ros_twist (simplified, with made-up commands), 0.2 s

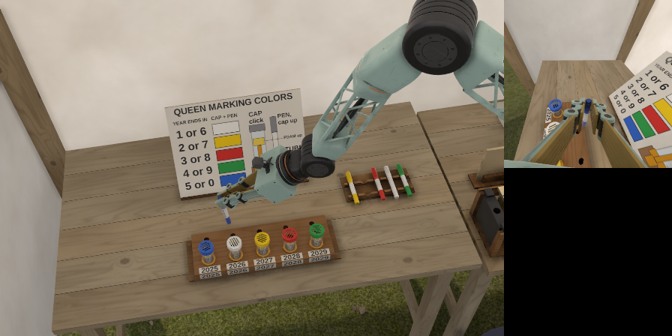R 940 -438 198, 71 -24 -66, -31 -95 2, 13. Base. Camera 935 572 1540, -5 -64 -77, -99 15 -6

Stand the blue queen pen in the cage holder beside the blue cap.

twist: {linear: {x: 0.154, y: 0.060, z: -0.022}, angular: {x: -0.08, y: -0.32, z: 0.48}}
gripper: {position: 0.008}
cmd_vel: {linear: {x: 0.000, y: 0.000}, angular: {z: 0.00}}
